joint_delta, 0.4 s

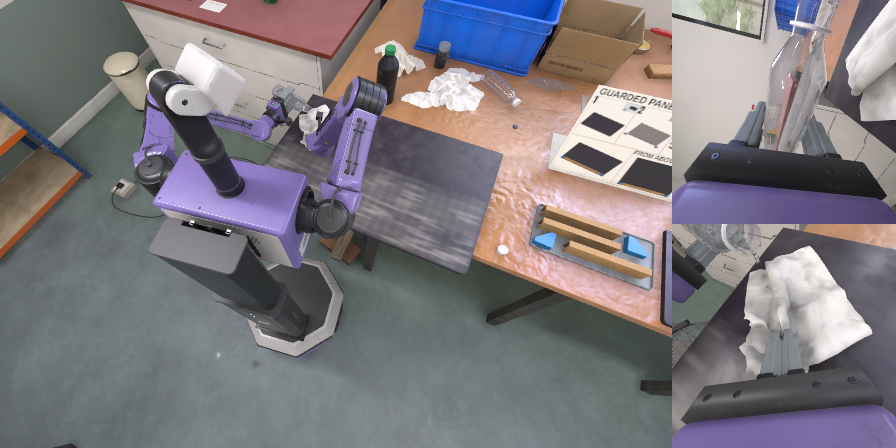R joints 125 5 28 115 2 38 132, 540 -30 854, 67 34 -66, 46 -89 0, 3. L joints 89 37 56 98 -54 66 28, 664 106 930, 96 -29 3, 2 -4 -100, 50. Torso joints 719. Base. Camera -270 -372 1823, 42 15 -90, 27 -96 -4

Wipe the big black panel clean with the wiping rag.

R497498498495503494499497 L492501507496505493534494 B500500500
